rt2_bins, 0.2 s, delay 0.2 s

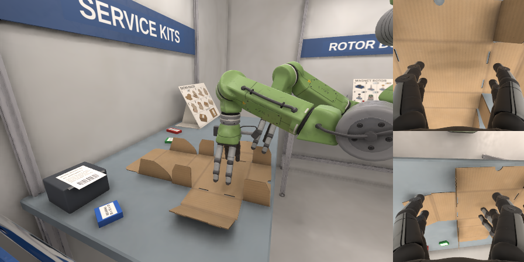R 439 -120 951, 26 11 -96, -5 99 10, 126, tips 19 -73 147, 18 73 147, -18 73 147, -18 -72 147. L 520 41 914, 0 0 -100, -2 100 0, 126, tips 19 75 147, 18 -74 147, -18 -74 146, -18 74 147. Base. Camera 400 555 1207, 39 -87 -31, -92 -40 -2

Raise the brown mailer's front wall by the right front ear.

0 128 127 125 128 128 128 25 128 137 128 128 121 128 128 121 128 128 135 128 128 128 123 128 128 128 15 128 120 128 128 135 128 128 135 128 128 121 128 128 128 128
